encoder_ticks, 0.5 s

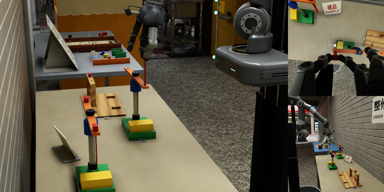R joints 31 -5 8 137 -3 44 49, 411 -124 339, 19 0 -98, 0 -100 0, 17, tips 0 -24 175, 30 95 176, 0 16 178, -30 94 176. Torso joints 831. Base. Camera 868 1472 714, -26 -92 -31, -96 27 -1
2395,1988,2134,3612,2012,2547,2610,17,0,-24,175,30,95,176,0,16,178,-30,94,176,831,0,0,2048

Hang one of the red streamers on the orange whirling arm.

2394,1998,2134,3618,2018,2527,2614,2,0,-14,172,30,95,176,0,-1,171,-30,94,176,831,0,0,2048
